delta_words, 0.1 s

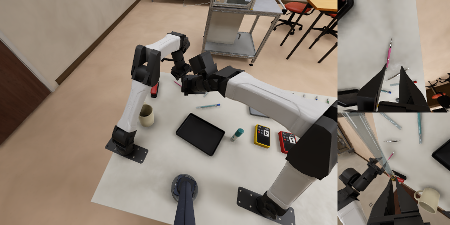R 127 454 473, -25 70 66, 0 69 -73, 10. L 64 580 681, 29 95 -5, 72 -19 67, 36. Camera 635, 0 81 58, 100 0 0

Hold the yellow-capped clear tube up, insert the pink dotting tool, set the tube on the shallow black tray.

R right 0 tipaway 0 close 10 L left 2 down 16 near 4 tipnear 2 tipleft 1
